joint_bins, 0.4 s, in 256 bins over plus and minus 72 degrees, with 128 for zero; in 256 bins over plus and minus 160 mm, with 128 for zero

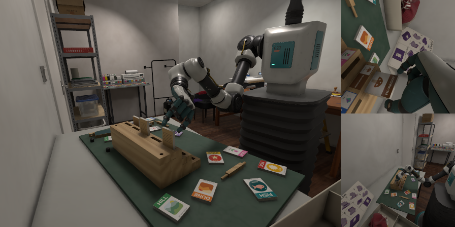R joints 35 -6 97 31 -88 -95, 627 -94 186, 73 0 -69, -2 100 -2, 39, tips 15 9 125, 15 83 125, 6 44 63, -10 43 56, -22 41 51. Torso joints 395. Base. Camera 963 324 387, -59 -75 -29, -78 63 -4

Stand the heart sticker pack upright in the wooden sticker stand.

118 131 145 121 132 158 116 128 128 128 128 128 128 128 128 134 128 127 132 128 127 131 128 128 128 128
